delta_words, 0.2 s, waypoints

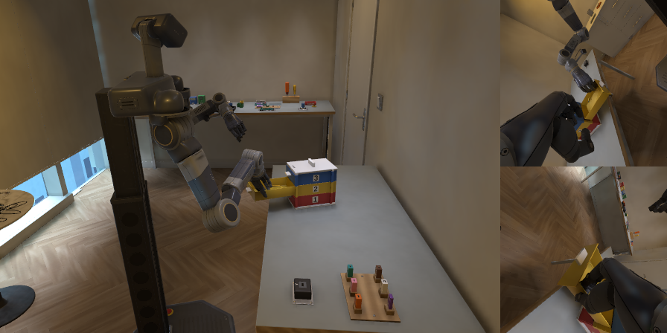R 35 634 1302, 44 90 5, -30 9 95, 0, tips 15 35 124, 21 48 125, 5 47 125, -13 45 121, -28 49 109. L -65 479 1560, 44 90 -5, -15 13 98, 12, tips 17 -28 106, 18 -66 108, 6 -43 74, -10 -40 66, -22 -39 59. Base. Camera 1570, -1 36 93, 100 4 0

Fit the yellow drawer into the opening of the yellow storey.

R right 2 away 5 cw 2t508553464i495471482m500486491r501495497l500500500 L right 0 tipaway 0t500501501i500499500m500500500r500499499l500500500
